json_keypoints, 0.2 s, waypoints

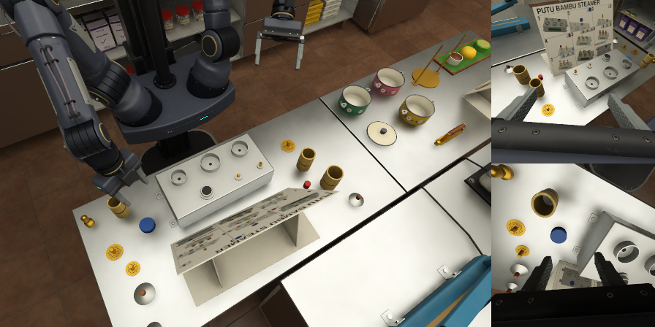R 431 -267 162, 17 13 -98, -48 88 4, 65. L 323 251 303, 65 -49 -58, -59 -80 1, 110. Base. Camera 861 -230 918, -41 31 -86, 52 85 6
{"right": {"points": [410.3, -283.6, 278.7, 451.1, -304.7, 160.0, 410.8, -230.1, 163.2]}, "left": {"points": [244.1, 309.8, 372.0, 284.0, 199.0, 303.2, 361.3, 303.5, 302.4]}, "base": [0.0, 0.0, 0.000]}

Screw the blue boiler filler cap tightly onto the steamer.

{"right": {"points": [438.9, -286.4, 251.1, 483.7, -302.8, 133.1, 415.7, -252.2, 130.7]}, "left": {"points": [244.6, 309.8, 371.9, 284.5, 198.9, 303.0, 361.8, 303.4, 302.2]}, "base": [0.0, 0.1, 0.000]}
